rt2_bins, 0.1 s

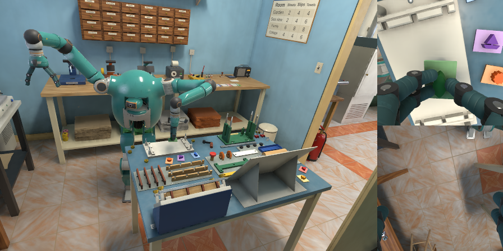R 373 -482 407, 0 0 -100, 0 100 0, 126, tips 0 -75 146, 12 74 147, -12 74 147. L 437 238 103, 0 -1 -100, 100 -8 0, 10, tips 0 14 145, 12 -11 146, -12 -14 147. Base. Camera 1636 63 805, -87 19 -45, 17 98 9

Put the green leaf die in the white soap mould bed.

0 128 128 128 128 128 128 0 128 128 128 128 128 128 128 128 128 117 135 123 129 128 143 255 128 128 128 128 128 128 128 128 128 128 128 128
